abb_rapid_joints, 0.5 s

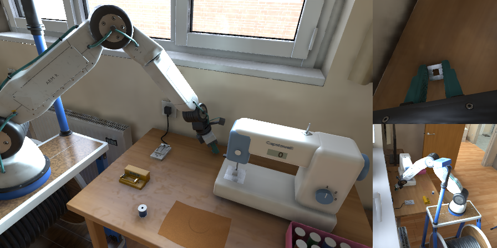R joints -47 46 98 -36 9 45, 746 495 31, 39 29 -87, 60 -80 0, 23. Camera 916 -306 611, -32 81 -49, 92 39 4
MoveAbsJ [-47.4,46.1,97.6,-35.9,9.3,45.0], vmax, fine, tool0;
g_MoveTo 23.0;

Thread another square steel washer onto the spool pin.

MoveAbsJ [-45.9,38.4,94.7,-14.9,18.7,22.2], vmax, fine, tool0;
g_MoveTo 0.1;
